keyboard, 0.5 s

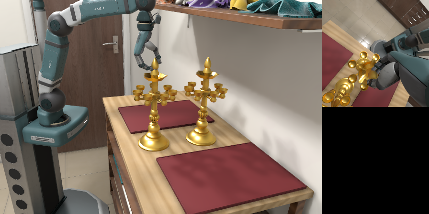R -20 253 1045, 59 80 13, -78 60 -18, 26, tips 15 26 124, 21 67 125, 4 67 125. Base. Camera 619, 1 39 92, 100 -3 0

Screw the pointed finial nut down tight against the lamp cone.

> r1 e1 z3 thumb -2 -17 4 index 1 10 2 middle 0 6 1
